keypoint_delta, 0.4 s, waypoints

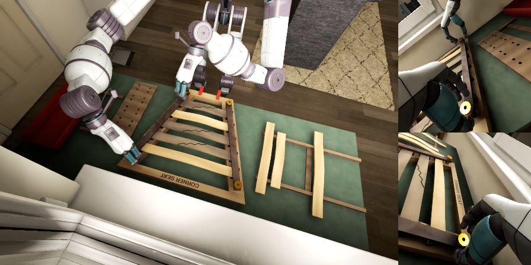R -246 705 293, 0 100 -1, 69 0 -72, 46, tips 22 25 153, 33 91 155, 9 91 155. L -39 701 611, 1 100 0, 34 0 94, 44, tips 21 -26 153, 34 -90 154, 9 -91 154. Base. Camera 789, 3 88 48, 100 -3 0

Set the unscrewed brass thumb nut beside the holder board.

R501500500t500500500m499500500 L502500500t500500500i500500500m500499500 B500500500
